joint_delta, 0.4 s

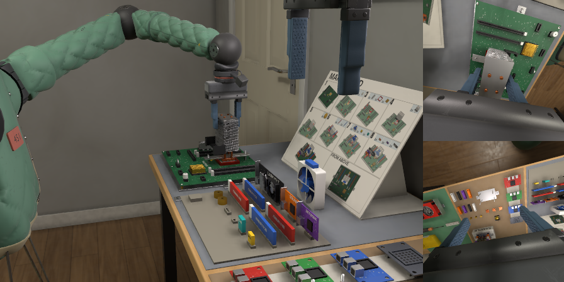R joints 0 112 19 105 -63 101 -158, 576 -591 362, 0 0 -100, 0 100 0, 110. L joints 114 43 -109 115 -75 81 -22, 685 138 127, 0 0 -100, -100 0 0, 54. Torso joints 500. Base. Camera 324 -1054 435, 25 93 -28, 97 -26 -2

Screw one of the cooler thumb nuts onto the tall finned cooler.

R501500500500500500500500 L537491525489552523517500 B500500500
